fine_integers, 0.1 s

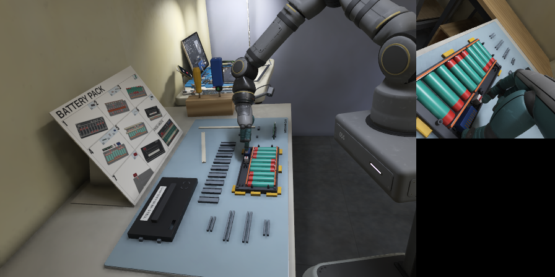R 404 -154 54, 2 -1 -100, 27 96 0, 28, tips 13 10 105, 13 65 105, 5 36 62. Base. Camera 516 637 481, 0 -89 -45, -99 6 -12
40384,-15417,5414,4278,30867,-106,2839,1315,998,10463,1302,6547,10519,532,3646,6208,0,0,0

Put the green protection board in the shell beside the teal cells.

40354,-15441,5613,4271,30878,-91,2538,1317,1353,10472,1281,6539,10524,533,3650,6224,13,-5,1
